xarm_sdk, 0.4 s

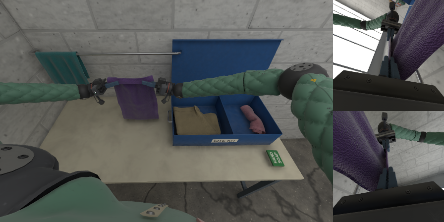R 681 364 375, -29 92 25, -91 -35 23, 3. L 627 503 375, 41 -88 25, 90 36 -23, 3. Base. Head 20 49. Camera 138 36 858, 61 22 -76, 34 -94 0
right.set_servo_cartesian([680.6, 363.9, 375.5, 42.0, 70.2, 151.1])
right.set_gripper_position(26)
left.set_servo_cartesian([626.6, 503.4, 374.7, -42.6, 70.2, -109.0])
left.set_gripper_position(27)
base.move(0.0, 0.0, 0.0)
head.move(20.1, 48.8)

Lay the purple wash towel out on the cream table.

right.set_servo_cartesian([634.3, 347.7, 332.8, 9.6, 76.8, 120.2])
right.set_gripper_position(31)
left.set_servo_cartesian([580.2, 489.1, 331.5, -9.2, 77.2, -77.1])
left.set_gripper_position(32)
base.move(0.1, 0.1, 0.0)
